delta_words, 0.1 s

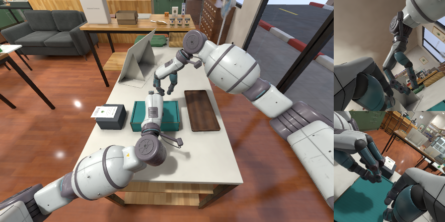R -5 413 516, 0 100 0, -100 0 -1, 10, tips 21 43 153, 30 73 155, 6 74 155. L -52 404 441, -10 51 85, 2 86 -52, 0, tips 21 -48 153, 25 -67 155, 8 -54 89. Base. Head 0 47. Camera 1373, 0 73 68, 100 0 0

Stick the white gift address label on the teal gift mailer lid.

R right 24 up 2 away 2 tipaway 0t500500500i500500500m500500500 L left 9 up 9 away 1 tipnear 10 open 1t500504500i499495500m500500503 B500500500 E499500
